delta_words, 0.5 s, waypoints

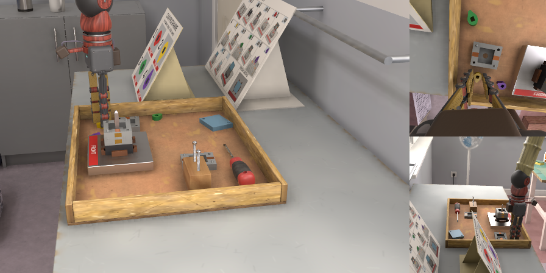R -244 462 1191, -1 100 0, 36 0 -93, 22. Base. Camera 494, 0 40 92, 100 0 0

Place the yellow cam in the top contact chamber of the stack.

R up 2 tipaway 0 close 9 B500500500
